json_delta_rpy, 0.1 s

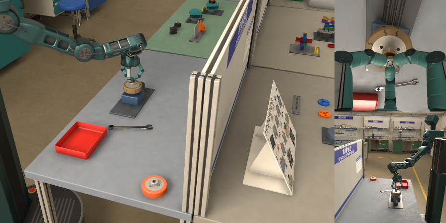R 547 270 131, 6 3 -100, 79 -61 3, 13, tips 0 -15 135, 13 7 136, -12 7 136. Base. Camera 714 -1416 1059, 1 83 -55, 100 0 2

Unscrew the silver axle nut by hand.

{"arm": {"rotation": {"roll": 0.1, "pitch": 0.4, "yaw": 3.0}, "grip": 0.00, "thumb": {"thumb_x": 0.0, "thumb_y": -1.5, "thumb_z": 0.7}, "index": {"index_x": 4.0, "index_y": 2.0, "index_z": 3.0}, "middle": {"middle_x": -3.9, "middle_y": 2.0, "middle_z": 3.0}}}
